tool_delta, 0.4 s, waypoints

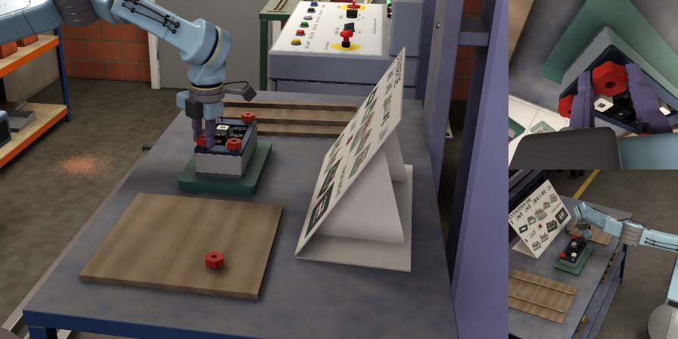R -90 514 1224, 0 100 1, -67 0 75, 29. Base. Camera 615, 0 43 90, 100 0 0

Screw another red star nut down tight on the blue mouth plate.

R513506502499500611471 B500501500
